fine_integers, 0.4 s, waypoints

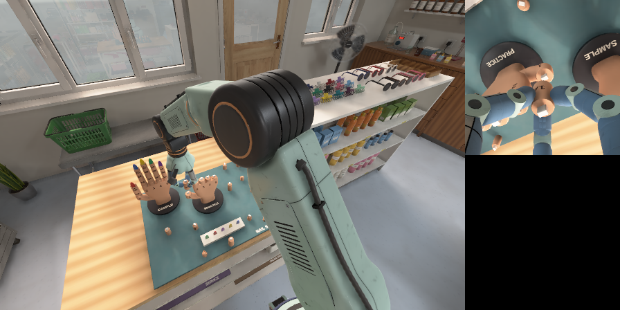R 509 136 174, -1 0 -100, 86 52 -1, 16, tips 0 -16 146, 14 9 146, -13 8 145. Base. Camera 47 173 712, 66 -32 -68, -44 -90 0
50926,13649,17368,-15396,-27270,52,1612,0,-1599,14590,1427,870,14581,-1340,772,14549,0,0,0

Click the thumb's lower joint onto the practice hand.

51099,13839,15704,-14805,-27400,64,132,0,-21,13773,-488,-413,13377,548,-321,13355,0,3,0
